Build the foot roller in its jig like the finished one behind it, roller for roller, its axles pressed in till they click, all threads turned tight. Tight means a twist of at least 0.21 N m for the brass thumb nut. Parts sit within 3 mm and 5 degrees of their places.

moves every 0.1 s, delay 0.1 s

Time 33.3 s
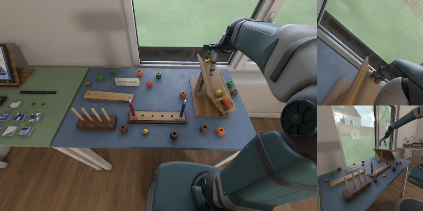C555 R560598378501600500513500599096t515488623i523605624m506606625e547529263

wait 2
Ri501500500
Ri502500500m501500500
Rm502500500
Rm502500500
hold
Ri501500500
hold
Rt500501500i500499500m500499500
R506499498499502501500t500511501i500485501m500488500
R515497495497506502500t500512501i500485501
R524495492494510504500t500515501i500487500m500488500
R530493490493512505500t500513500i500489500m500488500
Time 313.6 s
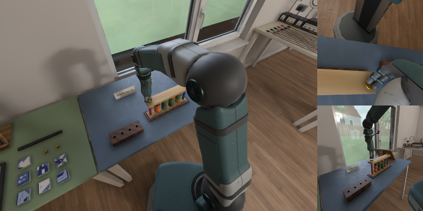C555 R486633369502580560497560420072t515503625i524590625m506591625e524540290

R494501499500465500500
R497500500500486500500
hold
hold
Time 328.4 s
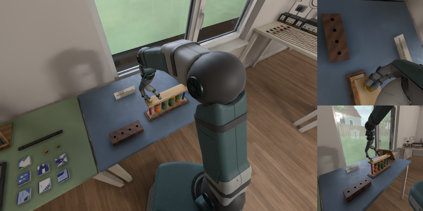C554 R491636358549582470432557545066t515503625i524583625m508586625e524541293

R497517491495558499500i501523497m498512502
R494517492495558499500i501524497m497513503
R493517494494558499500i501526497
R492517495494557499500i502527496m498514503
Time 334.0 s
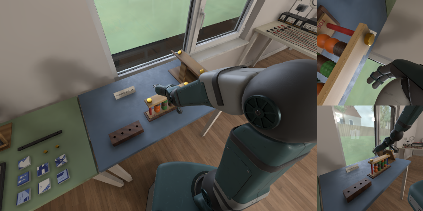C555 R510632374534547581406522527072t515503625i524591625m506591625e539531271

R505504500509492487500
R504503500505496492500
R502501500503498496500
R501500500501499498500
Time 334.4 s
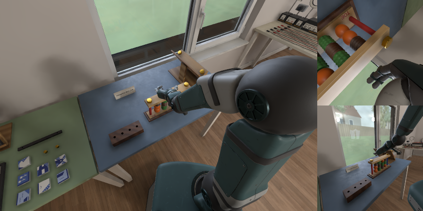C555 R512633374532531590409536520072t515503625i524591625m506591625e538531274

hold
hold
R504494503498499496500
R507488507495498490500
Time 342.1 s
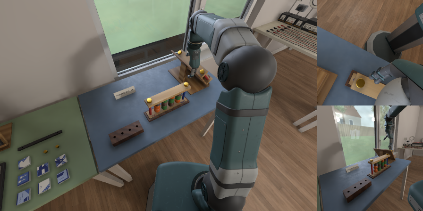C555 R540611397487580559517560422096t515488623i524604625m506606625e543543300

R500488497
hold
hold
hold
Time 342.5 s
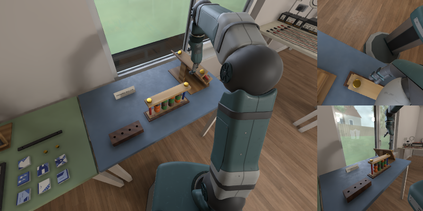C555 R540605396487580559517560422096t515488623i524604625m506606625e543542298

hold
hold
hold
hold
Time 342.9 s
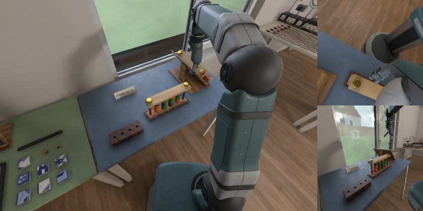C555 R540605396487580559517560422096t515488623i524604625m506606625e543542298

hold
hold
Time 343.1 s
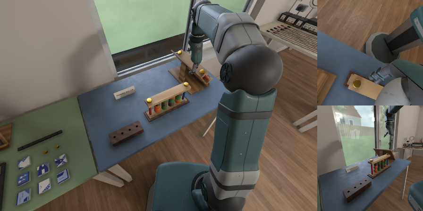C555 R540605396487580559517560422096t515488623i524604625m506606625e543542298

hold
hold
hold
hold
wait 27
done
